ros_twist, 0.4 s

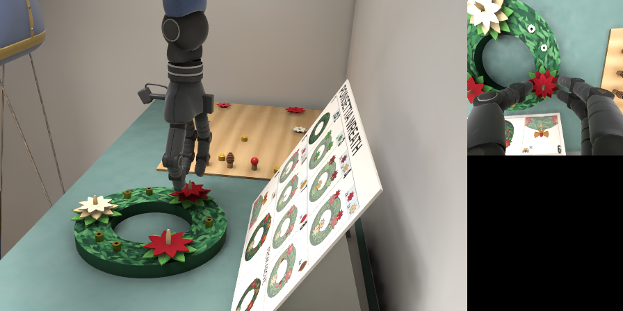R 643 -347 79, 0 0 -100, 17 99 0, 46, tips 0 -35 176, 15 33 178, -15 34 178. Base. Camera 798 -1172 476, -7 92 -40, 99 10 3

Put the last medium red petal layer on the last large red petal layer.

twist: {linear: {x: 0.029, y: 0.081, z: 0.042}, angular: {x: 0.00, y: 0.00, z: 0.21}}
gripper: {position: 0.046}
thumb: {thumb_x: 0.000, thumb_y: 0.000, thumb_z: 0.000}
index: {index_x: 0.000, index_y: 0.000, index_z: 0.000}
middle: {middle_x: 0.000, middle_y: 0.000, middle_z: 0.000}
cmd_vel: {linear: {x: 0.000, y: 0.000}, angular: {z: 0.000}}
